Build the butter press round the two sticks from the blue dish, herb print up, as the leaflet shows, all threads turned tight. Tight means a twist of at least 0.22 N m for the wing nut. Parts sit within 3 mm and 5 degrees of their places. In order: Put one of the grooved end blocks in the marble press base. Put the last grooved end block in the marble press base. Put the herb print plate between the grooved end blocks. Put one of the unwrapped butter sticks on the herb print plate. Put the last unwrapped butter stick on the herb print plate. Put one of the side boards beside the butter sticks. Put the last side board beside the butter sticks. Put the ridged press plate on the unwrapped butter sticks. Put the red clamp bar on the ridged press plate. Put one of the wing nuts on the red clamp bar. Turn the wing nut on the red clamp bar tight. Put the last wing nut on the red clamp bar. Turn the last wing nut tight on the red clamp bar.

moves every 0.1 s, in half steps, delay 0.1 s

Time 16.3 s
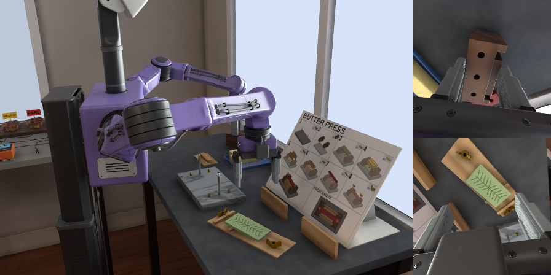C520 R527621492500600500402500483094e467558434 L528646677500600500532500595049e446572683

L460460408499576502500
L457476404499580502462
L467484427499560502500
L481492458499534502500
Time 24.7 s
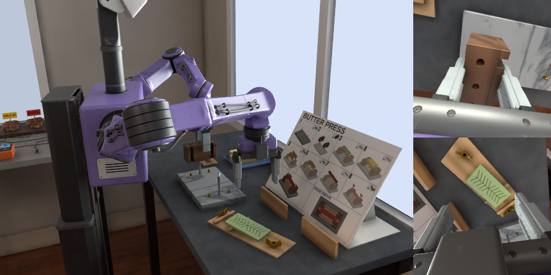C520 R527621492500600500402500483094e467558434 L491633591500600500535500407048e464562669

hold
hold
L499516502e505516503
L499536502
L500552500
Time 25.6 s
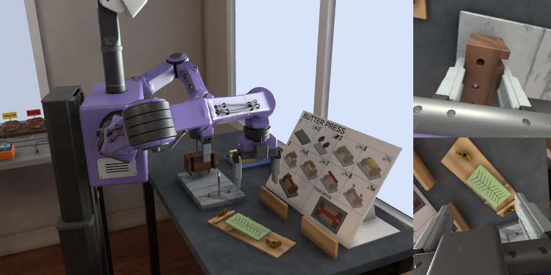C520 R527621492500600500402500483094e467558434 L491644592500600500535500407048e467568669

L500528500
L498518499
hold
hold
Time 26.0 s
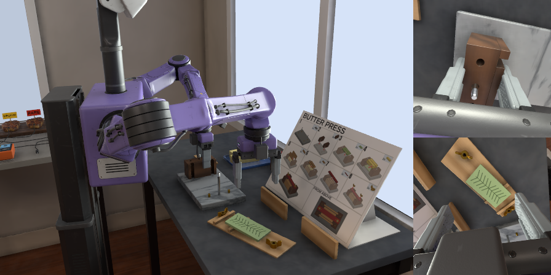C520 R527621492500600500402500483094e467558434 L491649592500600500535500407048e469570669

hold
L500500500500500500514
hold
hold
hold
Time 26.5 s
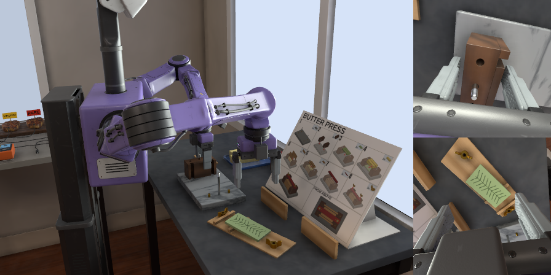C520 R527621492500600500402500483094e467558434 L491649591500600500536500407062e469570669

L499496502
L502476501e495494501
L508452502e488484504
L534432509e485478505
L566426514500498500500
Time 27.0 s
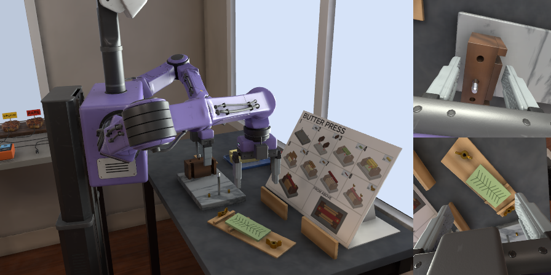C520 R527621492500600500402500483094e467558434 L492644592500600500536500407062e468569669

L605444523500496500500
L630470529500494500512
L645492534500494500500e534514474
L652502535500492500500e543522467
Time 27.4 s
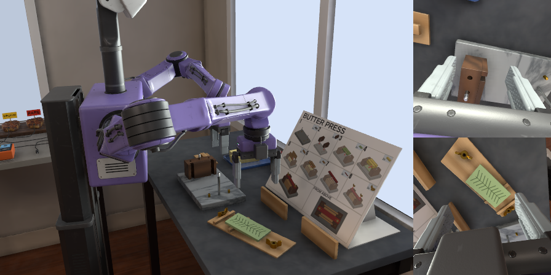C520 R527621492500600500402500483094e467558434 L509635596500600500538500407074e468566668

L653504536e548522459
L653506536501494498500e550520451
L652504535501494498500e553522443
L653506533501492498500e557528432
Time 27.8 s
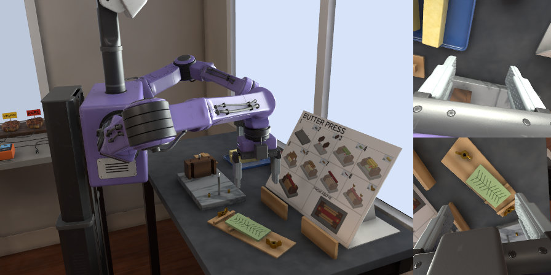C520 R527621492500600500402500483094e467558434 L535636602499600500541501409074e475569662

L654506534499492497500e559534421
L652506535499492497500e562538404
L639508532e558542392
L617512526501496498500
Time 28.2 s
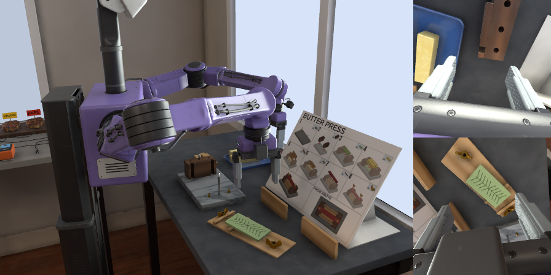C520 R527621492500600500402500483094e467558434 L561636608499600500545500411074e486574648

L579526517
L542534509
L516530505502498497500
L505518503
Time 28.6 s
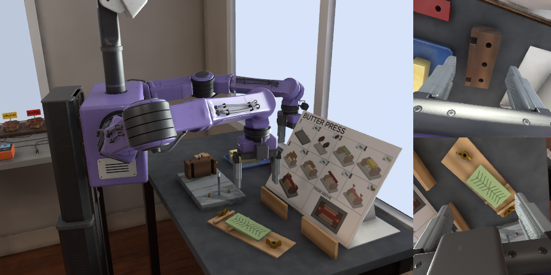C520 R527621492500600500402500483094e467558434 L573640610499600500546500411074e493581632

hold
hold
hold
hold
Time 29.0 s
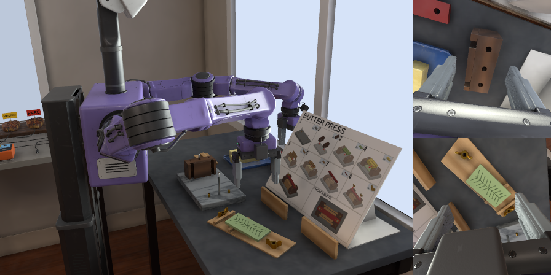C520 R527621492500600500402500483094e467558434 L574642611500600500547500412074e493582631

L500518500500500500491
L500538500500500500488
L500550500
L500552500
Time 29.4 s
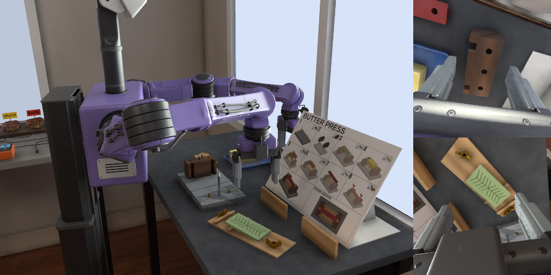C520 R527621492500600500402500483094e467558434 L574646610500600500547500412074e493583631

L500546500
L500542500
L500526500
L500514500
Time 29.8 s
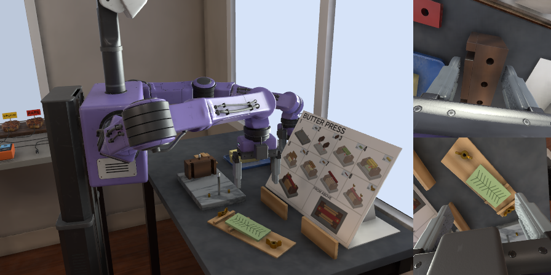C520 R527621492500600500402500483094e467558434 L574653611500600500547500412062e493587630

hold
hold
hold
L500500500500500500460
L500500500500500500460
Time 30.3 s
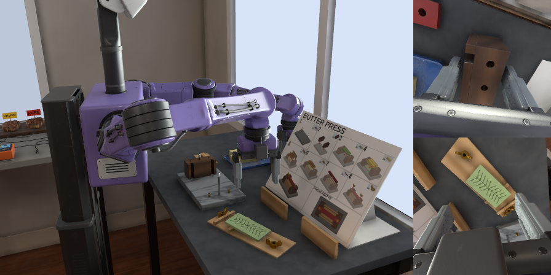C520 R527621492500600500402500483094e467558434 L574654611500600500547500412062e493588630

L500500500500500500460
L500500500500500500490
L498486499500500500490
L495464497500500500490
L477442479500502500500e490468536
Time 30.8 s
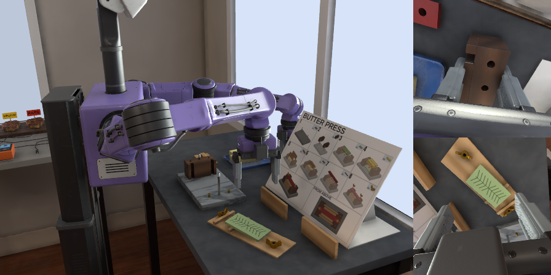C520 R527621492500600500402500483094e467558434 L574654610500600500547500412048e493588630

L450432456e479452558
L421432434500504500500
L402438418500506500500
L393444410499506502500
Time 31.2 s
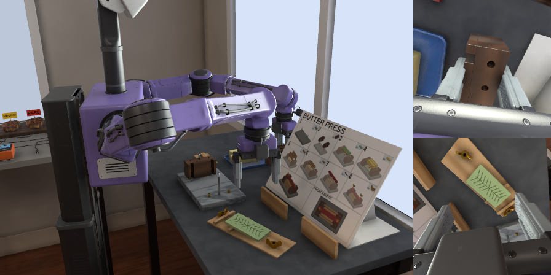C520 R527621492500600500402500483094e467558434 L566643603501600501545500411048e491580638

L389446405499506502500e478446529
L388448407499506502500e480448518
L388448407501506503500e486454503
L390448408501506503500e488450493
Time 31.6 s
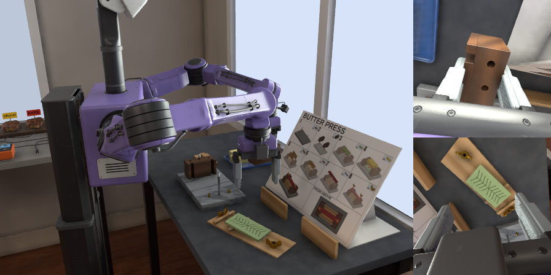C520 R527621492500600500402500483094e467558434 L547634587501600500542500409048e487571644

L389448405499506502500e490448482
L391448406499506502500e491450476
L389448405
L389448405499506502500
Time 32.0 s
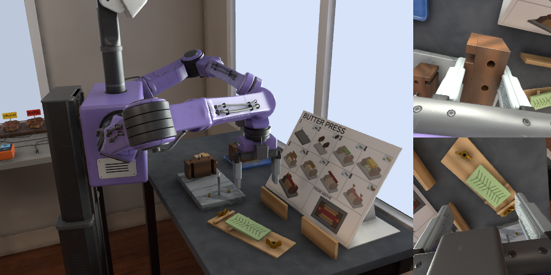C520 R527621492500600500402500483094e467558434 L529626571501600500539500408048e484562643

L391448406
L400470414499506502500
L417504429e505484456
L444534450
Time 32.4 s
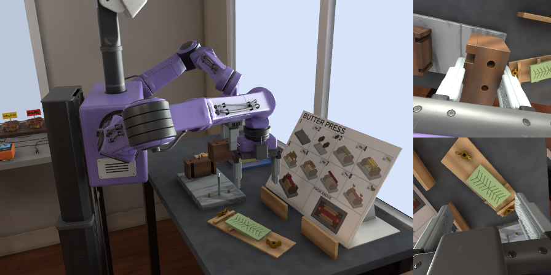C520 R527621492500600500402500483094e467558434 L511619556500600500536500407048e483553636

L470550473500502500500
L487542490
L497526498
hold
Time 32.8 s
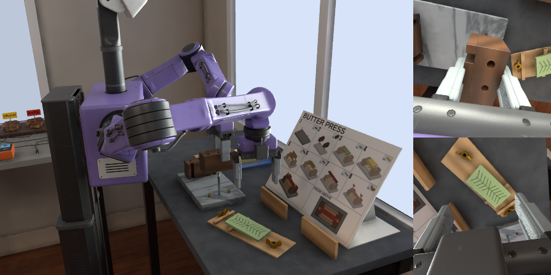C520 R527621492500600500402500483094e467558434 L506626552500600500535500406048e485554631

hold
hold
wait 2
L499502502
L499506502
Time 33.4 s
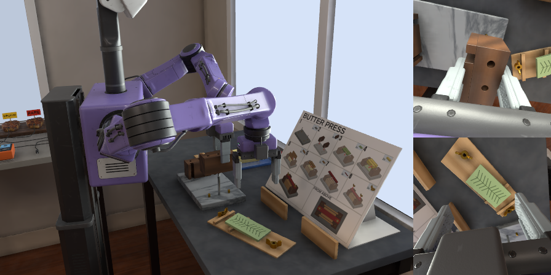C520 R527621492500600500402500483094e467558434 L506627551500600500535500406048e485555631

L499510502
L500512500
L500512500
L500512500
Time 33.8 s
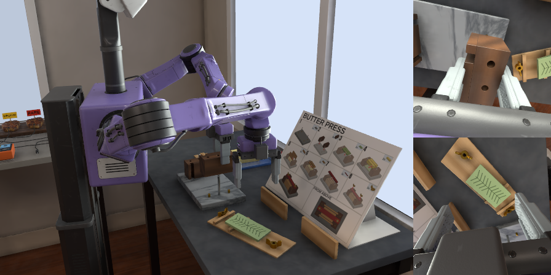C520 R527621492500600500402500483094e467558434 L506628552500600500535500406048e485556631

L499510502
L499510502
L500510500
L500512500
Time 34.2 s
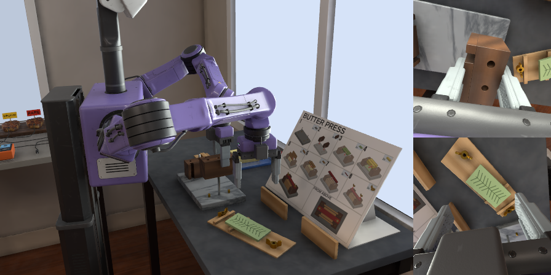C520 R527621492500600500402500483094e467558434 L506631552500600500535500406048e486556631

L500512500
L500510500
L500506500
hold
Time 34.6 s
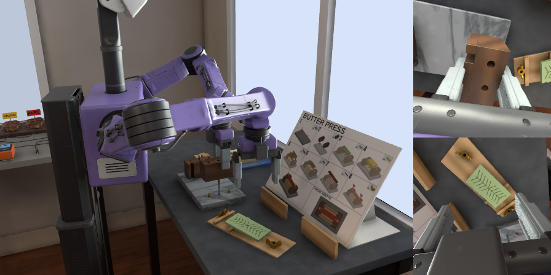C520 R527621492500600500402500483094e467558434 L506633552500600500535500406048e486557631

hold
hold
L498516499e507516500
L497536501
L497552501
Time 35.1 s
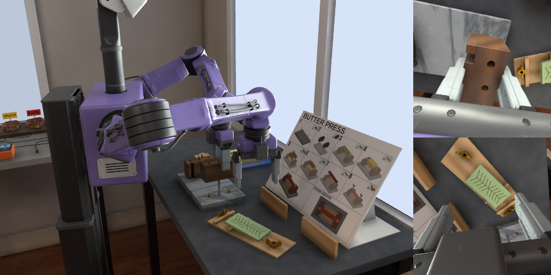C520 R527621492500600500402500483094e467558434 L506634552500600500535500406048e487558631

L500556500
L500552500
L500546500
L499538502
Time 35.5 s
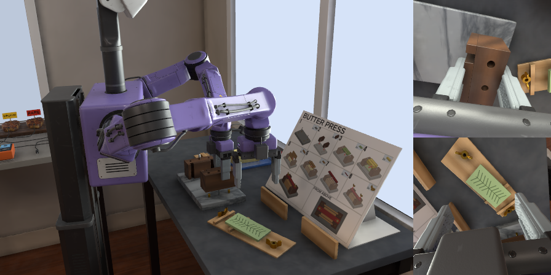C520 R527621492500600500402500483094e467558434 L506643552500600500535500406048e489563630

L499528502
L497516501
L500508500
hold
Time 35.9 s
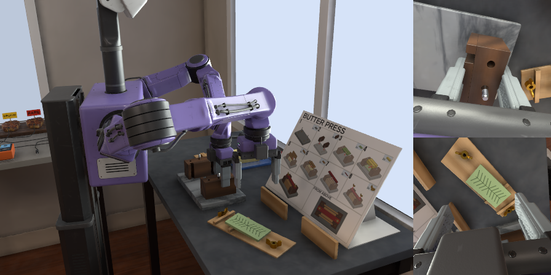C520 R527621492500600500402500483094e467558434 L506649552500600500535500406048e490565629

L500500500
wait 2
R497512505502490501496 L500500500500500500514
R491526511503478502500
R483546520504460505500
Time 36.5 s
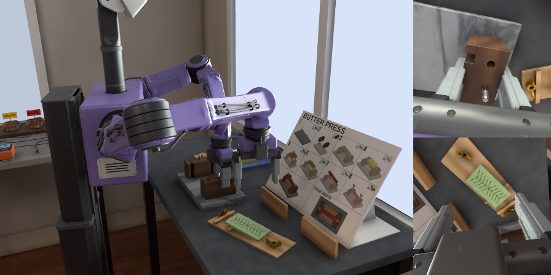C520 R527621492500600500402500481090e467558434 L506649552500600500535500406050e490566629

R478562529506446506500 L500496500
R475574534510434506500 L499478502e497494505
R476578537513430505500 L502454508e490482513
R476574532511436504500 L510434534e480472537
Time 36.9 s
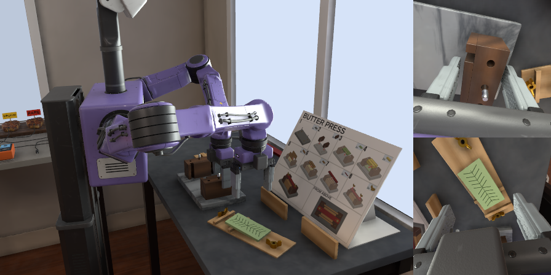C520 R524631496496600503411498455090e470560434 L506648552500600500535500406062e490565629

R479568527510448503500 L520428563e472470562
R486558520506466501500 L533448601500498500500e464484591
R493550512 L540478627500498500480e460504606
R497534505 L545500643e455520610
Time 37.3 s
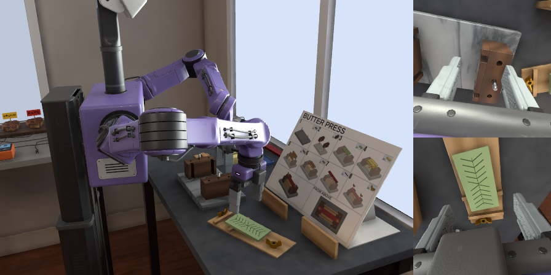C520 R520643501492599507430500428090e474563435 L509637560500600500535500406062e486561639

L547510647502498501500e451526606
L546512649e447528596
R498500499500500500500 L546512649e442528589
L546514649e444532578
